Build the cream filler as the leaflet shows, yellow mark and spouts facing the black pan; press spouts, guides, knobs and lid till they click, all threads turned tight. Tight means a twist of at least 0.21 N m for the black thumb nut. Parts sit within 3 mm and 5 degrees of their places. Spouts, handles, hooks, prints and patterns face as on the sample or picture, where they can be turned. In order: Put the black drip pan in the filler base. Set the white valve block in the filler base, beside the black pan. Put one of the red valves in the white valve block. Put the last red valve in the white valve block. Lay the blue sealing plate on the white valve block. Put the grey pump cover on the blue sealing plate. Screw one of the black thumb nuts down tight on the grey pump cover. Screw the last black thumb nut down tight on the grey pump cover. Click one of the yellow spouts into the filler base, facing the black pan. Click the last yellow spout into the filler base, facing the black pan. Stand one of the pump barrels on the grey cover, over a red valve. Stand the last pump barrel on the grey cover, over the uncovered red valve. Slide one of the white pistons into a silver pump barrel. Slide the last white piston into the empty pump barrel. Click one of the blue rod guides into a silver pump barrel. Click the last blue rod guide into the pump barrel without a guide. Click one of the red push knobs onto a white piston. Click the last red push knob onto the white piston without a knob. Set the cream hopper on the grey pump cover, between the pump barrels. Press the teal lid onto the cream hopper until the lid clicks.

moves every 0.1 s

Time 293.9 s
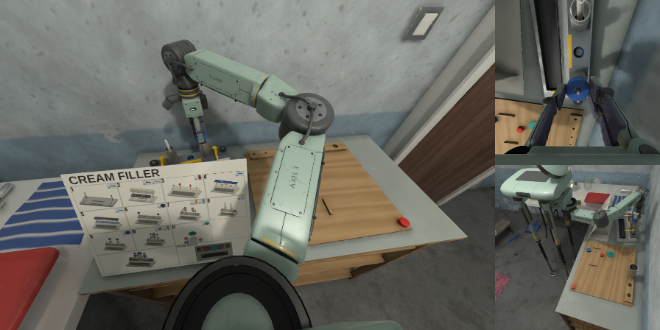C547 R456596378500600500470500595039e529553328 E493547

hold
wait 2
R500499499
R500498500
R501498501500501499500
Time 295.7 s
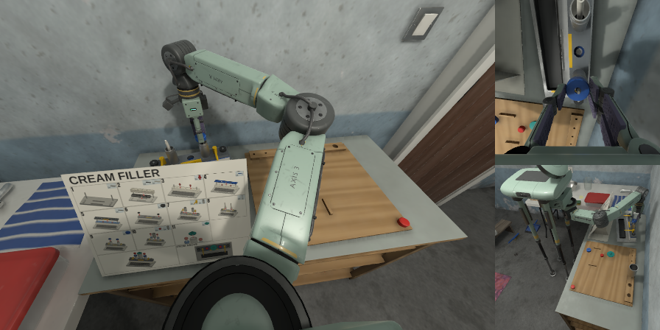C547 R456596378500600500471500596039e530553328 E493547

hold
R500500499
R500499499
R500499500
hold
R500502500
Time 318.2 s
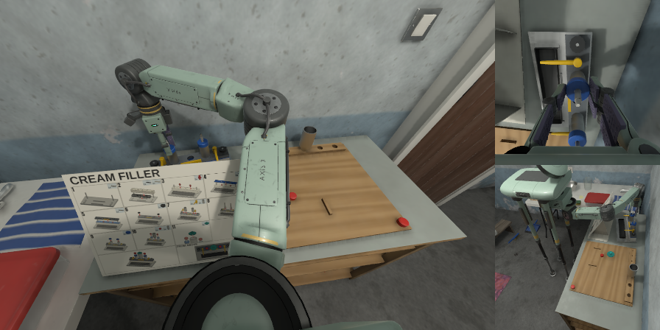C547 R427605370500600501470499595039e509553334 E493547

R499510500
R499506500
R499503500
R499501500499500500510
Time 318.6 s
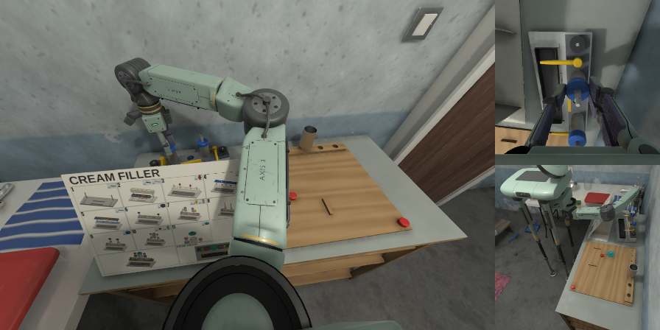C547 R427604370500600500470500595039e509553333 E493547

R499500500
hold
hold
hold
hold
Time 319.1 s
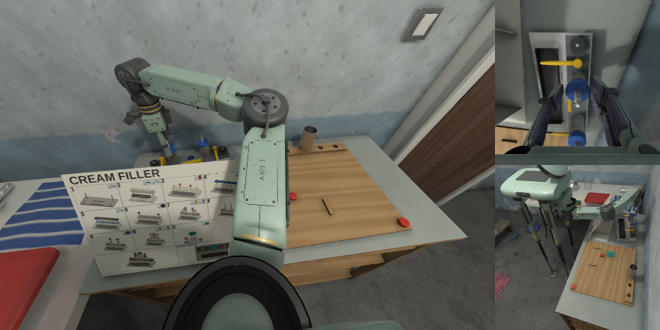C547 R427604370500600500470500595049e509553333 E493547

R500492500
R501481500
R506467498
R512459496
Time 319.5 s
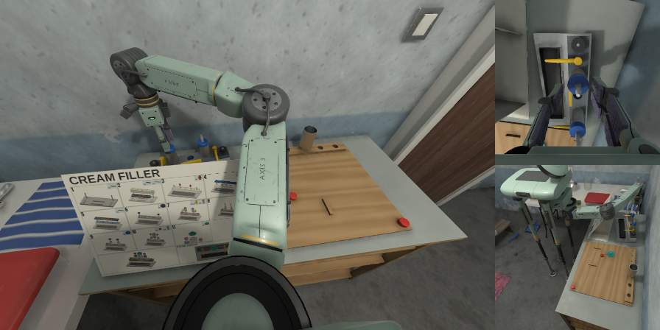C547 R428596369500600500470500595049e509549332 E493547

R523466493
R530480492500500500493
R527491493500502499500
R519498495500505499500
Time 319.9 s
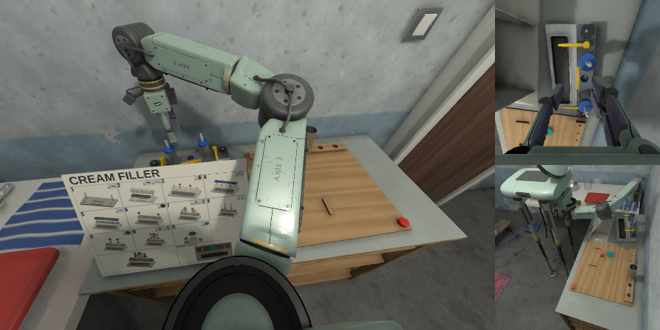C547 R439586366500600500471500596045e518544328 E493547

R513501496500508500500
R513502496499509500500
R524504493499509500500
R537506490500509500500
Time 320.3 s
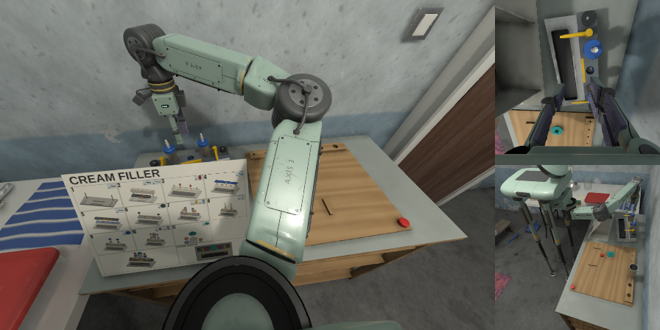C547 R447587364500600500484500599042e526543325 E493547

R547507487500510500500
R550508485499510500500
R552509485499511500500
R553508485499511500500
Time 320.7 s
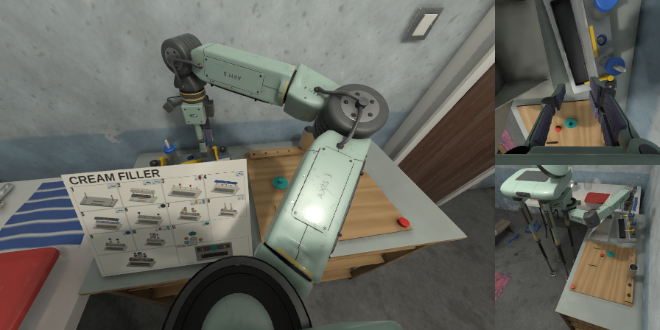C547 R468590358499600500500500600042e546544315 E493547

R553508485499511499500
R552508485500511499500
R551508485500511499500
R553508485499511500500
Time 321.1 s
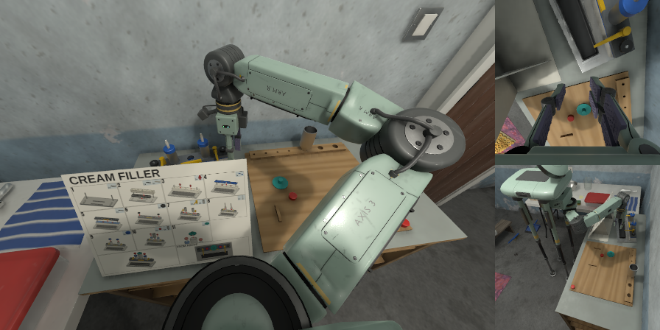C547 R488593352500600501514499599042e564547299 E493547

R552508486499511500500
R552508486499511499500
R551508485499511499500
R553509484500511500500
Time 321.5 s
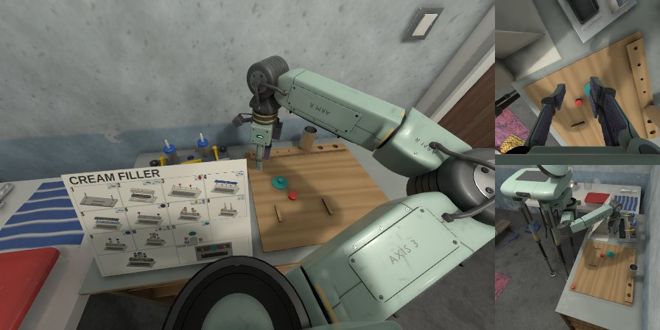C547 R513597344500600500533500595042e576551281 E493547

R553509485500511500500
R552508485499511499500
R552508485499511499500
R553508485500511499500
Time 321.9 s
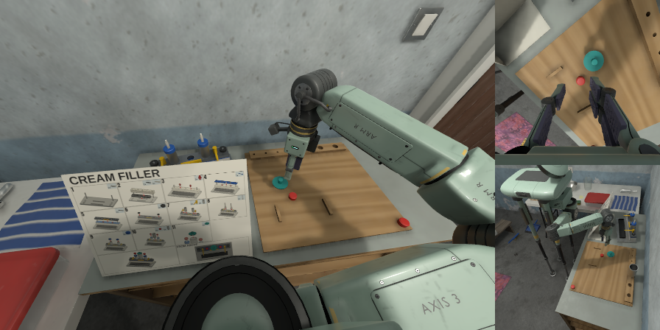C547 R534601338500600500546500589042e584556262 E493547

R552508486500511500500
R552508485500511500500e504506462
R551508485500511499500e498490464
R551508485499511499500e497490468
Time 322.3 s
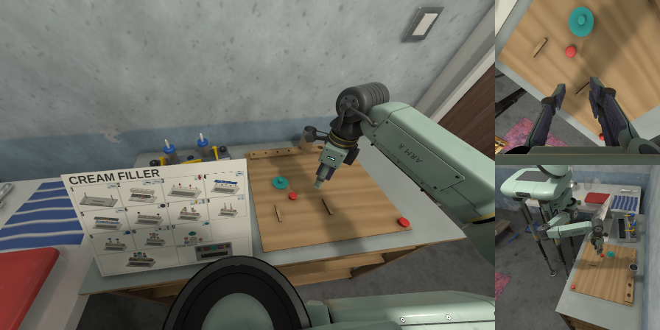C547 R556604332499600500560500580042e585558245 E493547

R552508485500511499500e498499473
R551508486500511500500
R551508486500511500500
R552508485500511499500
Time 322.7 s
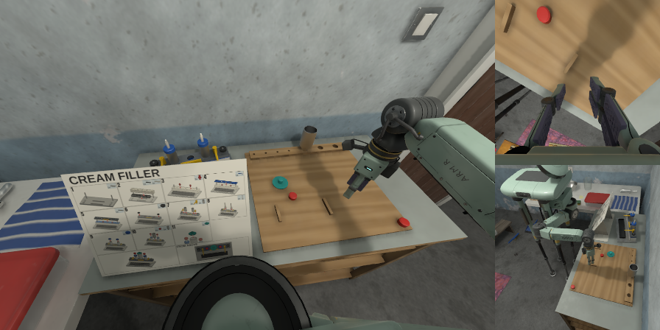C547 R582608324499600500575501567042e584559235 E493547

R552508485500511499500
R553508485500511499500
R553508485500511499500
R550508486500510499500
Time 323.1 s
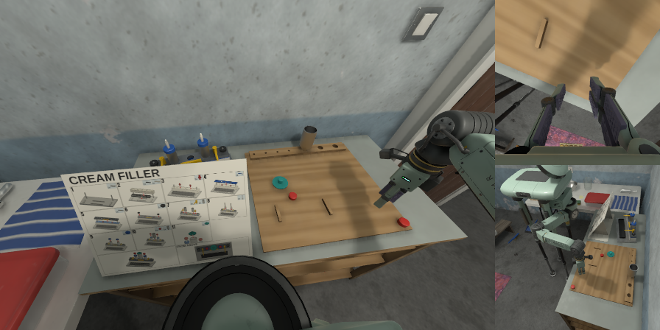C547 R602611318499600500583501555042e584562230 E493547

R547508487500510499500
R540506489500509499500
R528504493500508499500
R516504496500506499500
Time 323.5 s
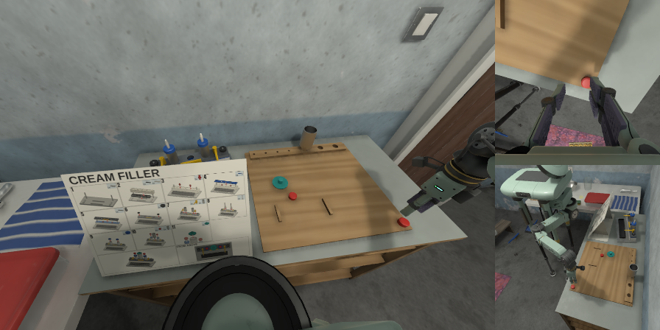C547 R621614312499600500591501542042e585564231 E493547

R514512497
R515520496500501500500
R511520497
R504513499
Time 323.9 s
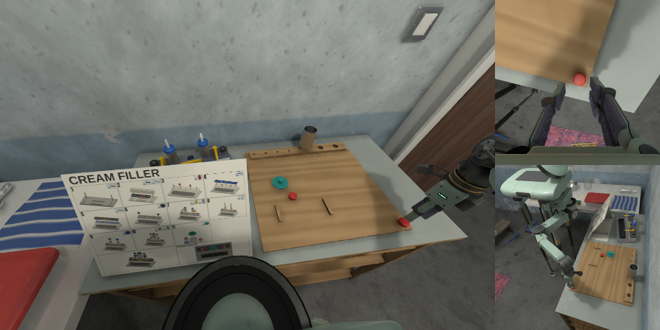C547 R628620310499600500592501538042e585567231 E493547

R500507501500500499500
hold
hold
hold
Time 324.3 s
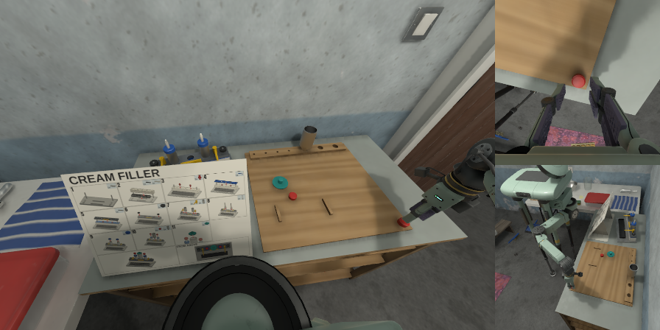C547 R628623311500600500592500538042e585568231 E493547

R500506500
R501513501
R501520501
R500521501
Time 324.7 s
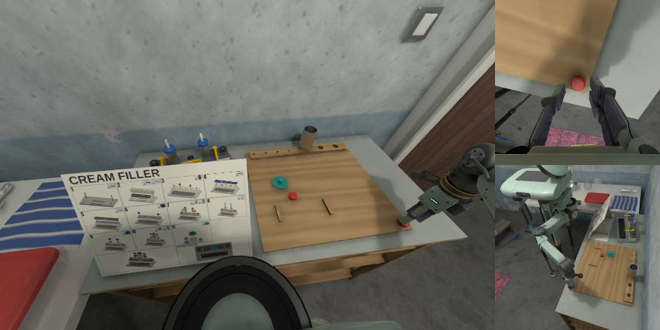C547 R628627311500600500592500538042e586570232 E493547

R500518500
R500511500
R500505500
R500502500
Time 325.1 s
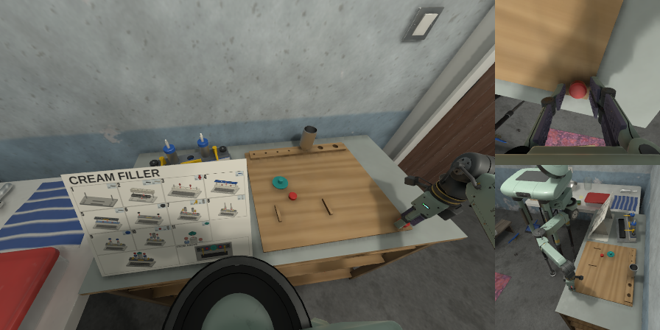C547 R628634311500600500592500538042e586573231 E493547

hold
R500500500500500500460
R500500500500500500460
R500500500500500500460
